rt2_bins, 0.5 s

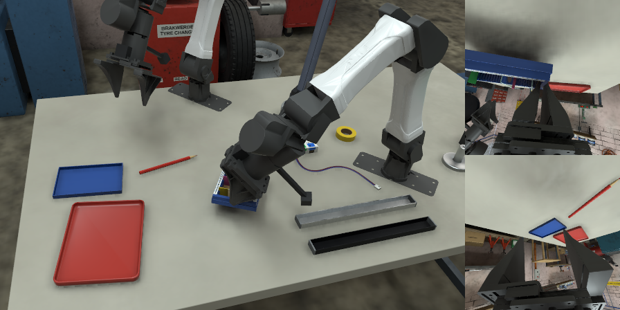R 329 -310 122, 53 8 -84, -19 98 -3, 75. L 421 55 55, 23 -63 -74, 95 32 1, 7. Camera 960 353 664, -68 -39 -62, -54 84 5

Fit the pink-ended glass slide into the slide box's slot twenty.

0 128 128 128 128 128 128 0 121 101 107 128 126 77 255
